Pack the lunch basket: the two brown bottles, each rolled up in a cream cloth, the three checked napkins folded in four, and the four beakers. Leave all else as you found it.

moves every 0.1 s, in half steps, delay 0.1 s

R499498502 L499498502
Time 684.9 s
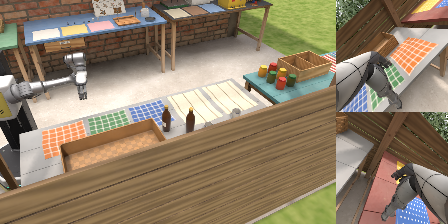C538 R245746504500600500517500402104t509490633i525612635m507613635r489613631e153708526 L357745623500600500483500599104t509510633i525388635m507387635r489387631e330761697

R497494503 L499494502
R496484502e503486500 L496482502e500486500
R496468502e503470500 L496468502e500470500
R497452500e504458501 L496454502e501456498
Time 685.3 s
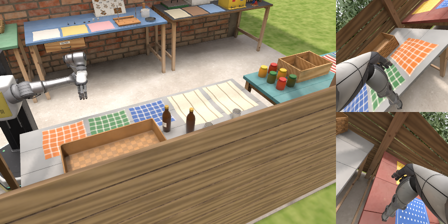C538 R245742504500600500517500402104t509490633i525612635m507613635r489613631e153705526 L357742623500600500483500599104t509510633i525388635m507387635r489387631e330758697

R499446502e506454502 L499446502e503452497
R499448502e504454501 L499446502e503450497
R497450503e504454501 L499450502e501452498
R496454502e503456500 L497454503e500456500
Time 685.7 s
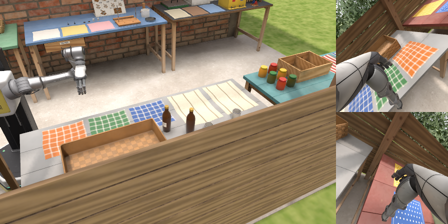C538 R245732504500600500517500402104t509490633i525612635m507613635r489613631e154695526 L357731623500600500483500599104t509510633i525388635m507387635r489387631e330748697

R497452500e503456500 L497452503e501456498
R499452502e504456501 L496452502e501456498
R499456502e504458501 L497456500e500458500
R497458503e503460500 L499458502e500458500
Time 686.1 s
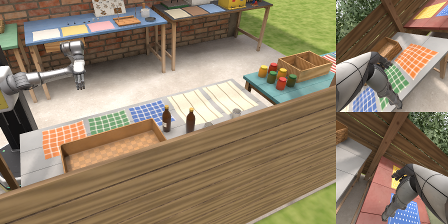C538 R245723504500600500517500402104t509490633i525612635m507613635r489613631e154686526 L357722623500600500483500599104t509510633i525388635m507387635r489387631e330739696

R496458502e503460500 L499458502e500458500
R496462502e503462500 L496462502e499462502
R499474502e503472497 L496474502e497472503
R499490502
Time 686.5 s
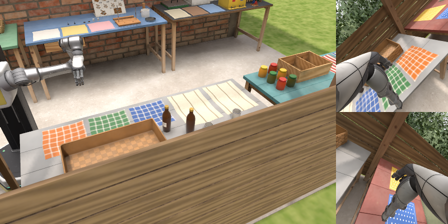C538 R245716504500600500517500402104t509490633i525612635m507613635r489613631e153678526 L357715623500600500483500599104t509510633i525388635m507387635r489387631e330731697

hold
hold
hold
hold
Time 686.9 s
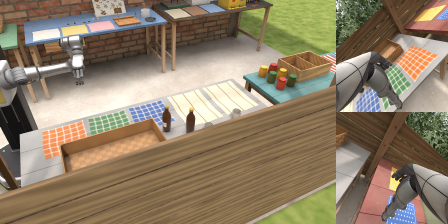C538 R245716504500600500517500402104t509490633i525612635m507613635r489613631e154678526 L357715623500600500483500599104t509510633i525388635m507387635r489387631e330731697

B500500503
B500500515
B500500533
B500500550
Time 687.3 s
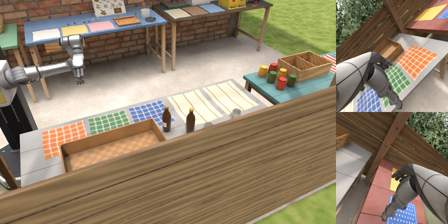C538 R251716506500600500522500402104t509490633i525612635m507613635r489613631e159678524 L358715629500600500479500598104t509510633i525388635m507387635r489387631e328731703

B500500560
B500500562
B500500556
B500500542
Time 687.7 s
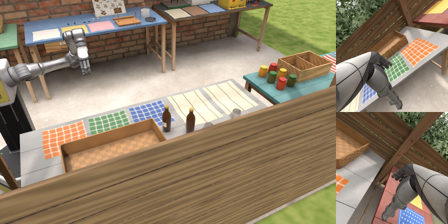C538 R273716519500600500538500407104t509490633i525612635m507613635r489613631e179678521 L358715658500600500462500593104t509510633i525388635m507387635r489387631e316731725

B500500524
B500501508
B500503500
B500507499
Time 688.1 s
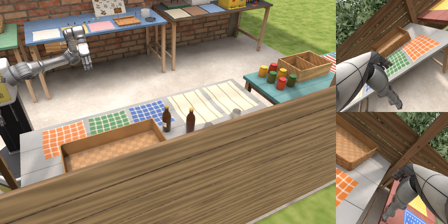C538 R279716522500600500541500409104t509490633i525612635m507613635r489613631e185678520 L358715665500600500459500591104t509510633i525388635m507387635r489387631e313731730

B500511500
B500515500
B500518500
B500521500
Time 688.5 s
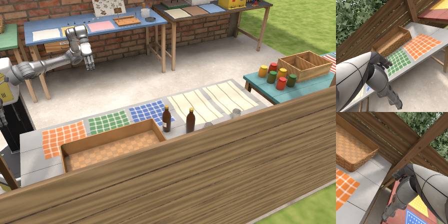C538 R284716525500600500542500409104t509490633i525612635m507613635r489613631e190678523 L363715668500600500459500591104t509510633i525388635m507387635r489387631e318731733

B500525500
B500529499
B500532499
B500535500
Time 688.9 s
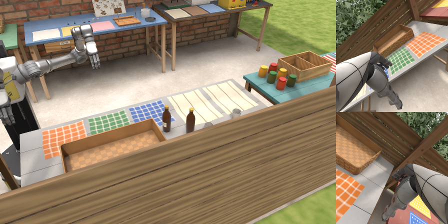C538 R294716529500600500541500409104t509490633i525612635m507613635r489613631e200678528 L374715672500600500459500591104t509510633i525388635m507387635r489387631e328731737

B500538500
B500541500
B499544500
B499547500
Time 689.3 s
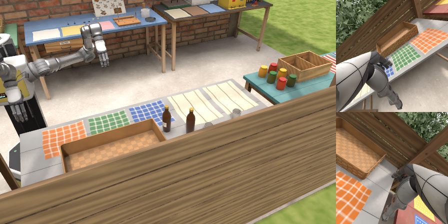C538 R309716536500600500541500409104t509490633i525612635m507613635r489613631e216678534 L389715679500600500459500591104t509510633i525388635m507387635r489387631e343731744

B500550500
B500552500
B500555500
B500557499
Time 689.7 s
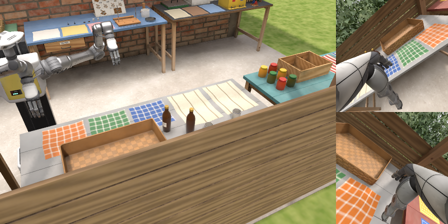C538 R329716545500600500541500409104t509490633i525612635m507613635r489613631e235678543 L408715688500600500459500591104t509510633i525388635m507387635r489387631e363731753

B500560499
B500561500
B500563500
B500565500
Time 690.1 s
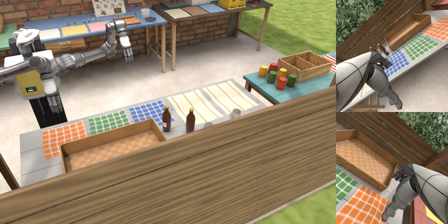C538 R351716555500600500541500409104t509490633i525612635m507613635r489613631e258678554 L431715698500600500459500591104t509510633i525388635m507387635r489387631e386731763

B499567500
B499568500
B500569499
B500570499
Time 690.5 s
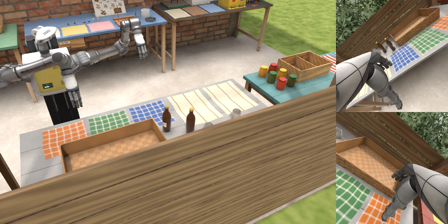C538 R377716567500600500541500409104t509490633i525612635m507613635r489613631e283678565 L456715710500600500459500591104t509510633i525388635m507387635r489387631e411731775

B500570500
B500571500
B500572500
B500572499
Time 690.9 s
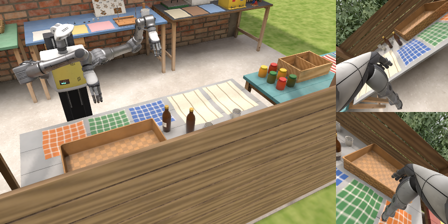C538 R403716579500600500541500409104t509490633i525612635m507613635r489613631e309678577 L483715721500600500459500591104t509510633i525388635m507387635r489387631e438731787

B500572500
B500572500
B499572500
B499571499
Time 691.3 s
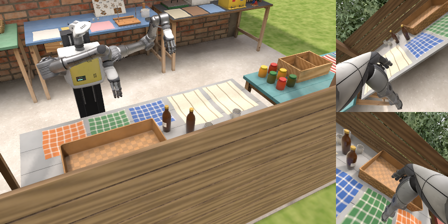C538 R430716591500600500541500409104t509490633i525612635m507613635r489613631e336678590 L510715733500600500459500591104t509510633i525388635m507387635r489387631e465731799

B500570499
B500570500
B500569500
B500567500
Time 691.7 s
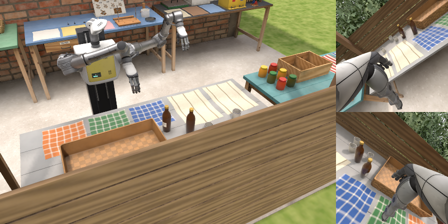C538 R456716603500600500541500409104t509490633i525612635m507613635r489613631e362678601 L536715745500600500459500591104t509510633i525388635m507387635r489387631e492731811

B500566500
B499565500
B500563499
B500561499
